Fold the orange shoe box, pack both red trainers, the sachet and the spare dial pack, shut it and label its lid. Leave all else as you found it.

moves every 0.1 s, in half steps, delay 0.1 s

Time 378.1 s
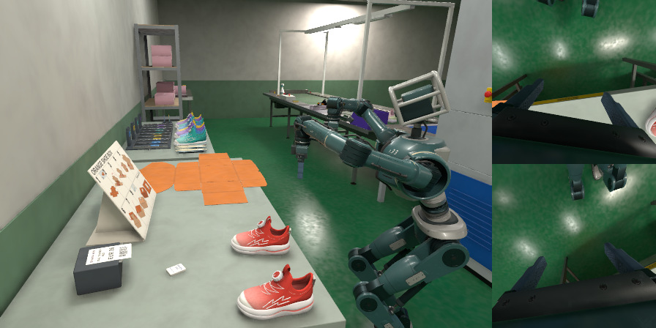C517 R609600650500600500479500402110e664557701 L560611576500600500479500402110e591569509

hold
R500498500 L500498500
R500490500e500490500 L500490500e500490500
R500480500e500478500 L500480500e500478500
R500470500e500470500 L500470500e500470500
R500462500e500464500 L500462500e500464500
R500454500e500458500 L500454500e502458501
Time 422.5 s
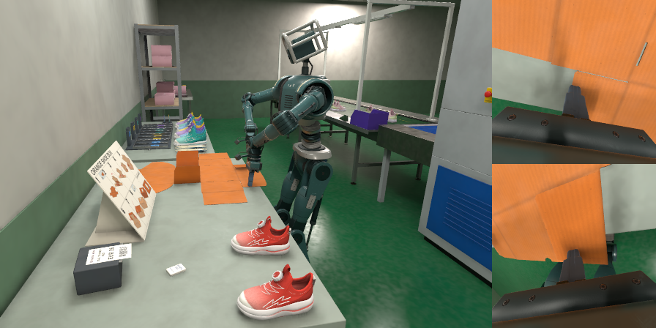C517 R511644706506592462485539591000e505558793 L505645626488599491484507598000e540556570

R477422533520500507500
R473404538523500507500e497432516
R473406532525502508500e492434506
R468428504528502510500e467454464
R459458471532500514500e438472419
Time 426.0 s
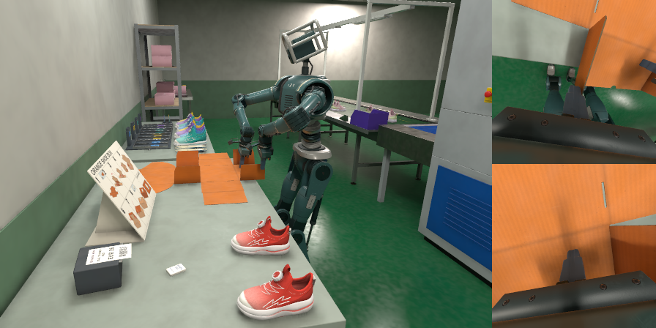C517 R494646699485599505484492598000e490557762 L522629647496596528484472595000e548551565

L485560582519500503500e457554542
L488560566516500503500
L492550543509500502500
L496528520
L497502503
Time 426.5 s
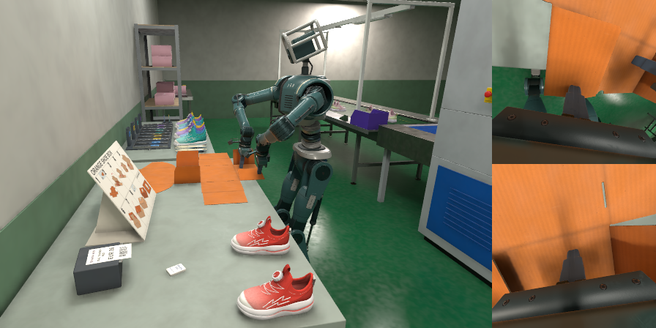C517 R494646699485599505484492598000e490557762 L519642665494592538485462591000e537564575

L496462483494500500500
L494426464489498501540
L492410454485498503540e505432473
L492414454480498502540
L488438458475498505540
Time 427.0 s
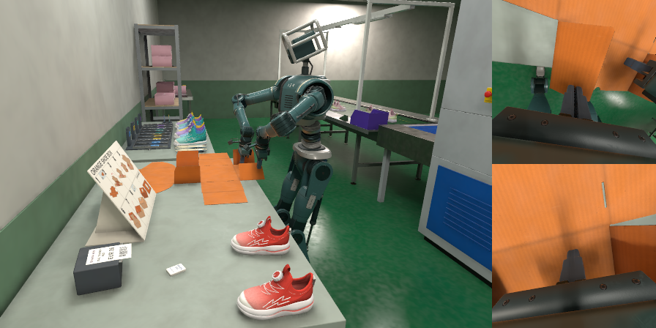C517 R494646699485599505484492598000e490557762 L518629659492595531485468593008e538555572

R501512498 L484466466468498510534
R501496498 L481484470464498511500
R502472501 L482490474467496511500
R500440503497500500500e494458519 L490494484481498507500
R500418503493500499500e497446529
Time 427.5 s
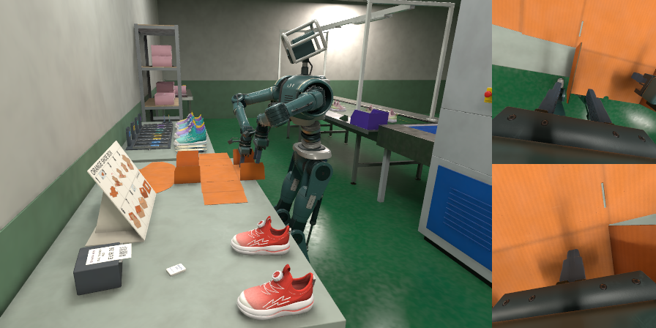C517 R494644699485599505484493598000e490555763 L514620650484599504484494598051e531548575

R499410502493500499500e500446534
R494414508493500502540e504448535
R479422519494498508540
R464430533495498512540
R451440542496500517540
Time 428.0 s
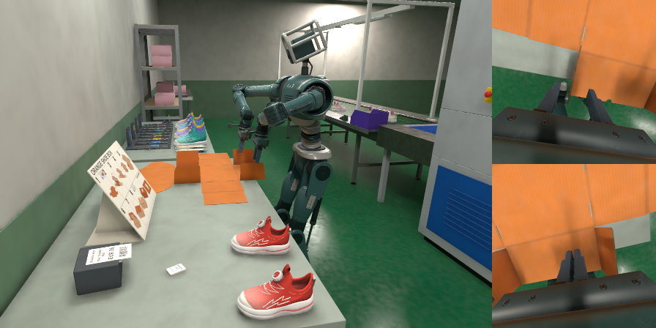C517 R492621701483598498483499599008e491541772 L513619649483598501484496599051e530548576

R441450547496500520540
R439452550496500523538
R441454547496500523500
R465474528 L500500500
R489492509
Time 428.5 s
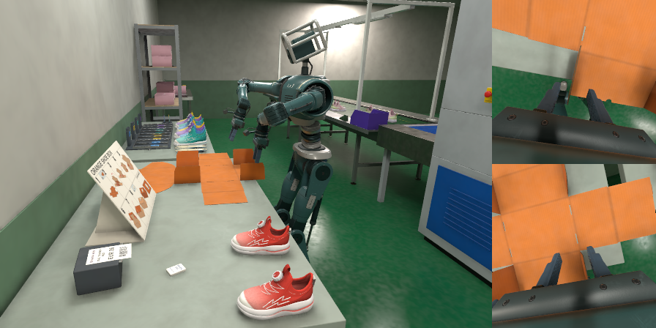C517 R477606714465593494483500599053e499533789 L513619649483598501484496599051e530548576

hold
hold
hold
hold
L504528501497498513500
L507554504494498526500
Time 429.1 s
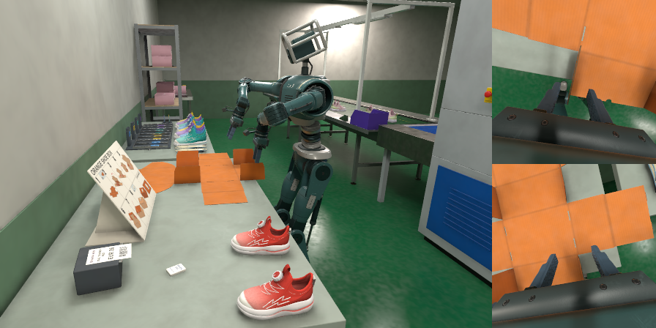C517 R476605715463593494483500599064e500533791 L513619649483598501484496599051e530548576

L510562503495500530500e496554520
L507560504495500530470e499556520
L500560503496500523500e502552520
L492556501498500514500e504540517
L492534501e504520508
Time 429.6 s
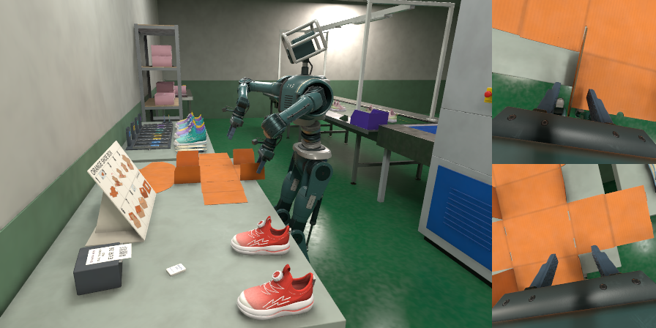C517 R476605715463593494483500599064e500533791 L515635650459591496484497599051e529562581

L497512500500500503500e500506503
L500500500
L500498500500500500466
hold
L500500500
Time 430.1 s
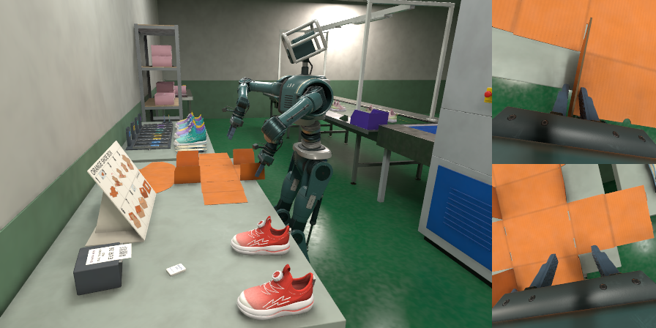C517 R476605715463593494483500599064e500533791 L514640650456590496484497599016e530564582

hold
L502498501500500497500
L504490508503500484500
L507480514506500471500
L509478518506500465500
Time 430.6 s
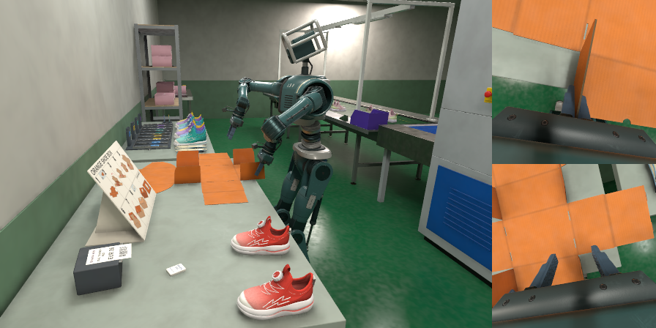C517 R476605715463593494483500599064e500533791 L514639651461592497483497599001e529563582

L507478516504500464500
L505478512505502463500
L505478507507500464500
L505480504507500464500e494474498
L503482503505500463500e492476501
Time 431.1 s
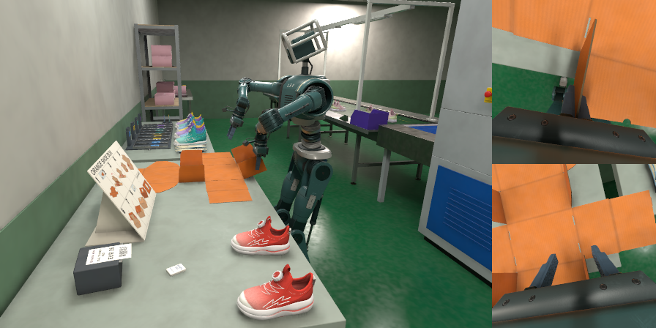C517 R476605715463593494483500599064e500533791 L515632654493600502482497598001e526555582

L502482501505500463500
L501484498505500463500
L501486498505500463500
L501488498507500461500
L498490499507500461500
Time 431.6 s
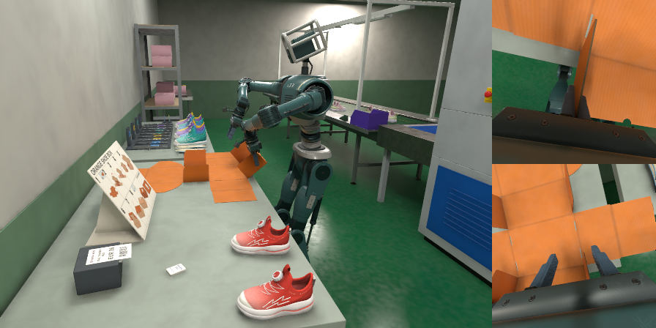C517 R476605715463593494483500599064e500533791 L515627655526596507482498598001e524552583

L496492499505500463500
L490494497505500463500
R496504502500500503500 L481496494505500463500
R486528507498500512500 L475500495505500463500
R477554512496502517500e502528504 L474502496505500463500
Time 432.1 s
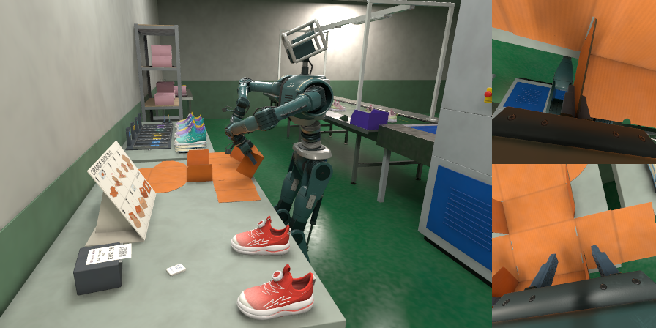C517 R475605715462593494483499599064e500533791 L512624654557581513481498598001e521555588

R474566515496502520500 L473504495504500464500
R476562513496500520500 L475506495503500469500
R485554508498500514500 L485506496501500480500
R495544503
R500530500
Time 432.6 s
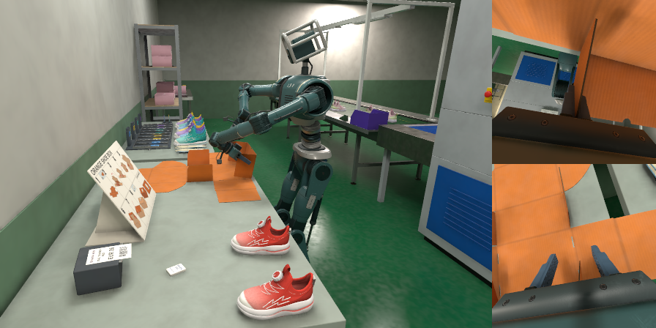C517 R470621718448585492484500599064e501543791 L506623653579559516481499598001e516562600

R500520500
R500512500
L500504500499500502540
L498502499499500502540
R499504502499500502500 L491496498497500503540
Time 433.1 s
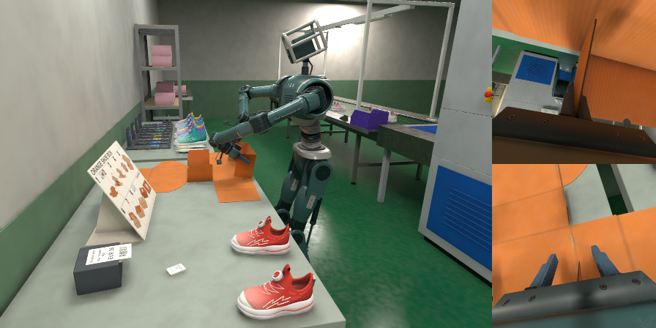C517 R470625718448585492484500599064e501545791 L506623653579560516481499598007e516562600

L470476493498500514534
R497504500 L448458490499502528500
R490506499 L435454487500504534500
R481508497 L431462486497502534500
R476512498e492496491 L422478484497500534500
